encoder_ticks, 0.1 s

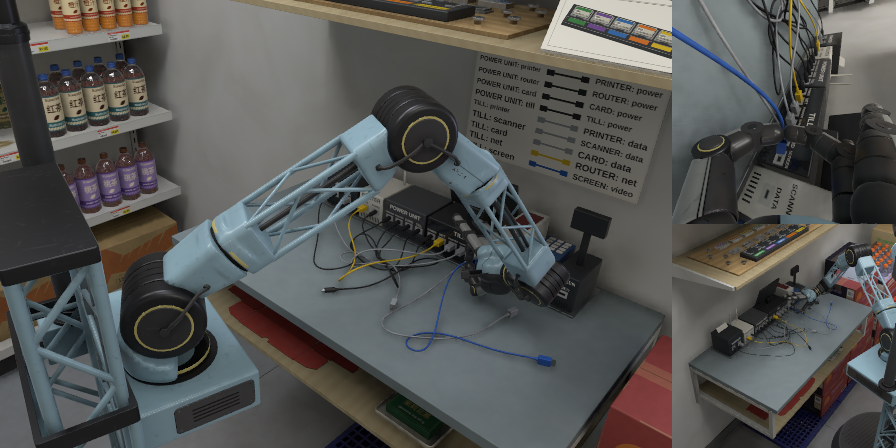R joints 17 52 0 92 72 74 -135, 808 40 66, 18 90 -40, 20 37 91, 0, tips 0 -13 158, 30 108 171, 0 9 160, -30 95 176. Torso joints 457. Base. Camera -126 -818 851, 47 73 -49, 85 -53 2
2236,2636,2046,3091,2862,2892,514,0,0,-13,158,30,108,171,0,9,160,-30,95,176,457,0,0,2048

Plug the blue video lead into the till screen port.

2238,2646,2052,3086,2870,2891,509,0,0,-5,153,30,108,171,0,-5,152,-30,94,176,457,0,0,2048
